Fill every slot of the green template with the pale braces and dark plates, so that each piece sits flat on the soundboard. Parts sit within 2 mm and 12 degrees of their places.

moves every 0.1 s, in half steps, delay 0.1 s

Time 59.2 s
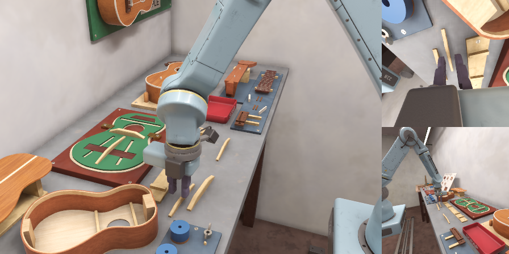C530 R497616385499600500409499541017e542498383

R499520502
R499522502
R499516502
R500510500
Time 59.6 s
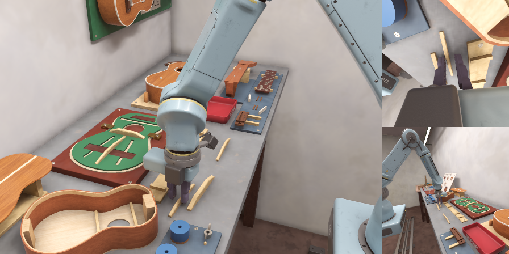C530 R496621386499600500409499541017e540500384

R500504500
hold
hold
hold
R500500500500502500483
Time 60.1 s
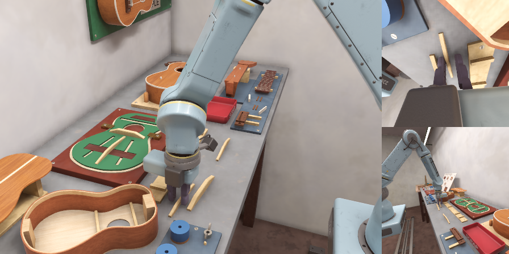C530 R496622386499600500409499541017e538501384

hold
R500500500500500500500
hold
R500498500
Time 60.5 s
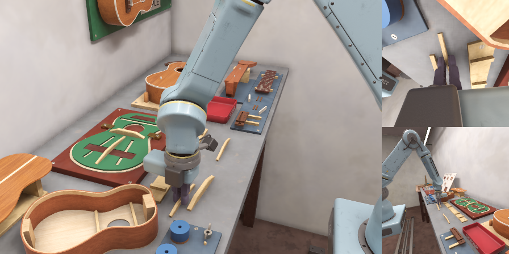C530 R496622386499600500409499542006e538501384

R497490501
R493478505500498500500
R479460521500494500500
R463448540500492500500e518492513
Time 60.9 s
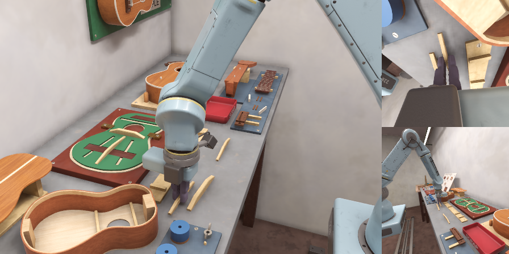C530 R496619386499600500409499541005e540500385

R442462561500488500500e499510526
R425482577500486500500
R418496587498484499500
R416500588500484500500
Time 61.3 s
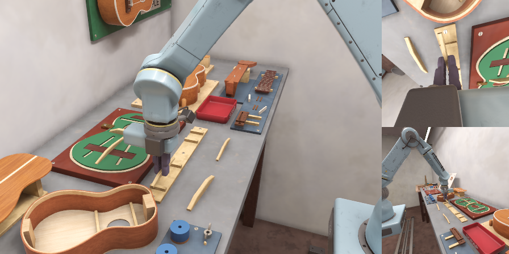C530 R484611398500600500406499533005e540502390

R419504585502484501500
R426508575502484501500
R444512557499488502500
R462516537499492502500
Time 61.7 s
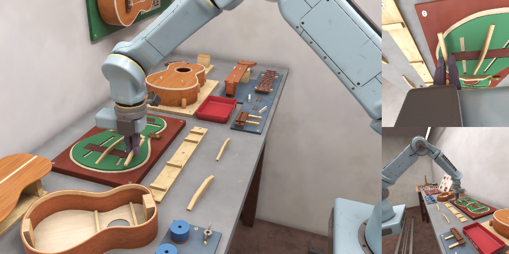C530 R466611417500600501402500521005e532515401

R482512518
R495506506
hold
hold
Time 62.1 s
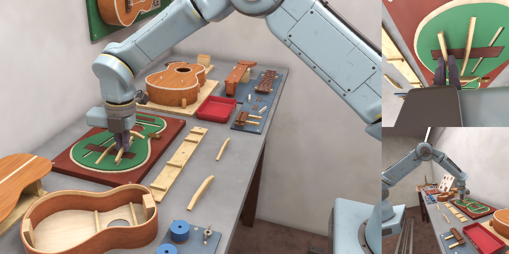C530 R461614422499600500402499518005e529521404

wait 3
R499502502
R499506502
R501508503
R502510501
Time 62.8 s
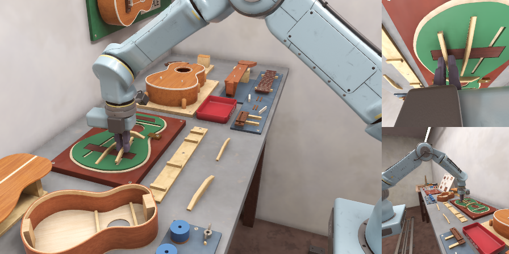C530 R461615422499600500402499518005e528521404

R500508500
R500506500
hold
hold
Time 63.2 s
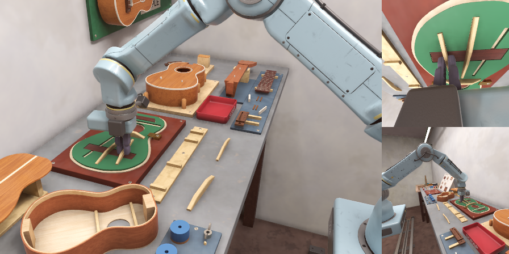C530 R461616422499600500402499518005e528522405

hold
R500500500500500500513
hold
hold
hold
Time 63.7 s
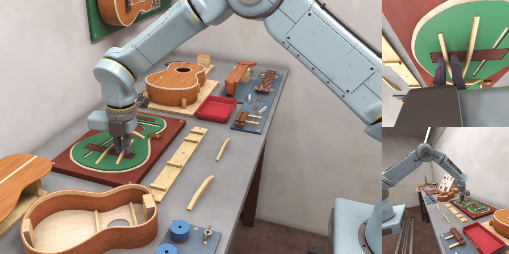C530 R461616423499600500402499518016e528522405

hold
hold
R501496498
R503490499
R504476497
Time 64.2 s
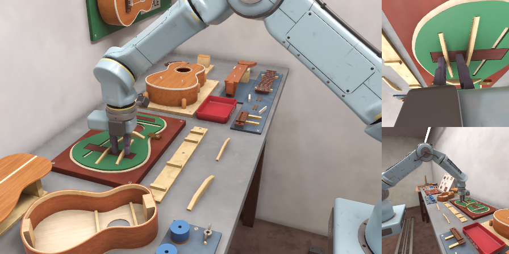C530 R461616422499600500402499518019e528522405

R509466495500502500500
R527474484500504500500
R550486471500508500500
R576494452500512500500
